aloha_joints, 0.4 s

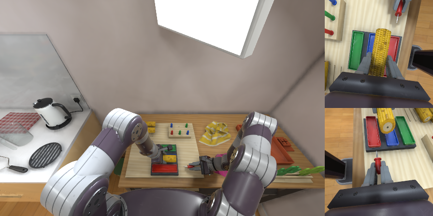R joints 34 56 18 120 -98 -43 144, 315 -179 69, 15 70 -69, 98 0 21, 15. L joints -24 10 59 101 116 18 -3, 347 -4 115, 17 -37 -91, -98 0 -18, 42. Torso joints 834. Base. Camera 25 -1 854, 72 1 -69, 1 -100 0
[-0.414, 0.169, 1.026, 1.763, 2.024, 0.306, -0.050, 0.45, 0.589, 0.982, 0.307, 2.092, -1.705, -0.743, 2.506, 0.16, 0.834, 0.000, 0.000, 0.000]

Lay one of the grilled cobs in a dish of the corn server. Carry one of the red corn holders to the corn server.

[-0.484, 0.111, 1.266, 1.663, 2.311, 0.345, -0.280, 0.35, 0.588, 0.977, 0.305, 2.097, -1.708, -0.743, 2.511, 0.00, 0.832, 0.000, 0.000, 0.000]
